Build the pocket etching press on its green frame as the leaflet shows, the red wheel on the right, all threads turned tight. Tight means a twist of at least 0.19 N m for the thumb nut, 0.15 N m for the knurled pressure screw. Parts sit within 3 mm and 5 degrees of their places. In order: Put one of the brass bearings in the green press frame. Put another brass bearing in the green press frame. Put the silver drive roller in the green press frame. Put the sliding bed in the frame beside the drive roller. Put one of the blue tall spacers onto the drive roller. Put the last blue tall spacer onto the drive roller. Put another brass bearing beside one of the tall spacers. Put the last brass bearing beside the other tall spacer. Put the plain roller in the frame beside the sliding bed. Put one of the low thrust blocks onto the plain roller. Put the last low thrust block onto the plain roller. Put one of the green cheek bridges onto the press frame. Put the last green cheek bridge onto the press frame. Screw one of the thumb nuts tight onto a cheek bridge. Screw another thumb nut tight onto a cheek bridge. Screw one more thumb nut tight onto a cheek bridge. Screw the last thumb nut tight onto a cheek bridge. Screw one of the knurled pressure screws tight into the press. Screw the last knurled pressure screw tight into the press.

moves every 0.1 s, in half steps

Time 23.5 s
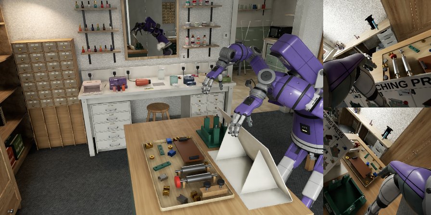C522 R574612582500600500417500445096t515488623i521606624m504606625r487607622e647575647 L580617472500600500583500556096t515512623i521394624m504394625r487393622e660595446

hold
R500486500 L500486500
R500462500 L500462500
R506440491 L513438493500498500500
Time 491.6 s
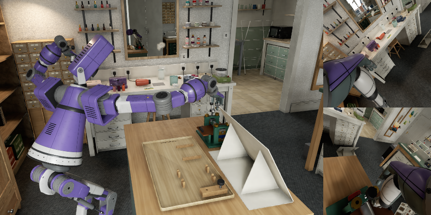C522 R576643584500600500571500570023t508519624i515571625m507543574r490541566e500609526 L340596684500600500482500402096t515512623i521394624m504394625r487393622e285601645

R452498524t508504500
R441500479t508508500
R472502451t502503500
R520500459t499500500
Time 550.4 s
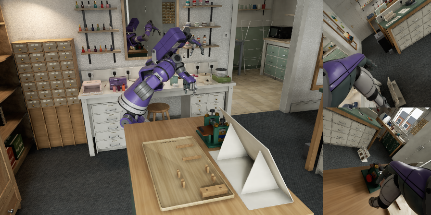C522 R542625613499600500579500439027t515518624i515576625m506544574r490540566e472611584 L577596797500600500404500473096t515512623i521394624m504394625r487393622e518601830

hold
R500500500500502500500
hold
hold
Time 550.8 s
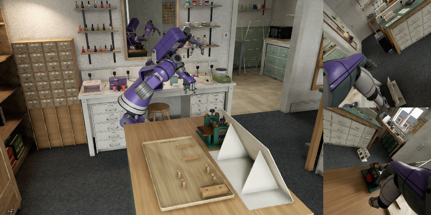C522 R542626613499600500579501438027t515518624i515576625m506544574r490540566e473611583 L577596797500600500404500473096t515512623i521394624m504394625r487393622e518601830

hold
hold
hold
hold
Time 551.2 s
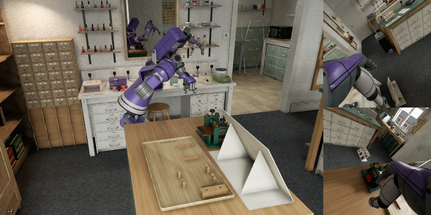C522 R542626613499600500579501438027t515518624i515576625m506544574r490540566e473611583 L577596797500600500404500473096t515512623i521394624m504394625r487393622e518601830

hold
hold
hold
hold
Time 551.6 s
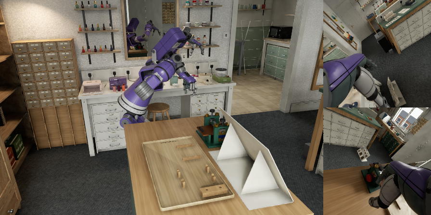C522 R542626613499600500579501438027t515518624i515576625m506544574r490540566e473611583 L577596797500600500404500473096t515512623i521394624m504394625r487393622e518601830

done
